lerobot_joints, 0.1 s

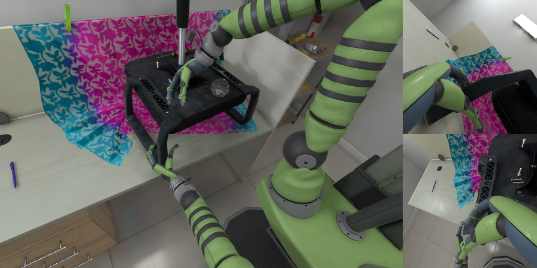R joints 50 -16 -15 123 28 43 14, 326 -568 367, 56 57 -61, 20 -80 -57, 60, tips 15 3 145, 24 78 144, 6 78 144. L joints -28 103 41 68 -50 -35 64, 375 -570 140, -46 -89 0, -89 46 0, 70, tips 15 2 145, 23 -84 144, 6 -83 144. Torso joints 471. Camera 537 -124 785, -39 -52 -76, -87 49 11
{"right_j1.pos": 49.6, "right_j2.pos": -16.5, "right_j3.pos": -15.4, "right_j4.pos": 123.3, "right_j5.pos": 28.0, "right_j6.pos": 42.7, "right_j7.pos": 13.9, "right_grip.pos": 51, "right_thumb_x.pos": 14.9, "right_thumb_y.pos": 3.2, "right_thumb_z.pos": 145.4, "right_index_x.pos": 23.5, "right_index_y.pos": 77.8, "right_index_z.pos": 144.0, "right_middle_x.pos": 6.2, "right_middle_y.pos": 78.5, "right_middle_z.pos": 143.6, "left_j1.pos": -27.8, "left_j2.pos": 103.2, "left_j3.pos": 40.8, "left_j4.pos": 68.4, "left_j5.pos": -49.7, "left_j6.pos": -34.7, "left_j7.pos": 63.5, "left_grip.pos": 59, "left_thumb_x.pos": 14.8, "left_thumb_y.pos": 1.6, "left_thumb_z.pos": 144.6, "left_index_x.pos": 22.8, "left_index_y.pos": -83.6, "left_index_z.pos": 143.6, "left_middle_x.pos": 6.3, "left_middle_y.pos": -83.4, "left_middle_z.pos": 143.6, "t1.pos": 471.0}

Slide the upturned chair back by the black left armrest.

{"right_j1.pos": 47.3, "right_j2.pos": -8.0, "right_j3.pos": -9.1, "right_j4.pos": 118.3, "right_j5.pos": 23.8, "right_j6.pos": 36.3, "right_j7.pos": 19.5, "right_grip.pos": 51, "right_thumb_x.pos": 15.0, "right_thumb_y.pos": 2.7, "right_thumb_z.pos": 145.2, "right_index_x.pos": 23.5, "right_index_y.pos": 77.9, "right_index_z.pos": 143.9, "right_middle_x.pos": 6.1, "right_middle_y.pos": 78.3, "right_middle_z.pos": 143.5, "left_j1.pos": -27.8, "left_j2.pos": 103.2, "left_j3.pos": 40.7, "left_j4.pos": 68.5, "left_j5.pos": -49.7, "left_j6.pos": -34.7, "left_j7.pos": 63.5, "left_grip.pos": 59, "left_thumb_x.pos": 14.9, "left_thumb_y.pos": 1.2, "left_thumb_z.pos": 145.1, "left_index_x.pos": 23.0, "left_index_y.pos": -83.0, "left_index_z.pos": 143.7, "left_middle_x.pos": 6.3, "left_middle_y.pos": -83.0, "left_middle_z.pos": 144.0, "t1.pos": 471.0}
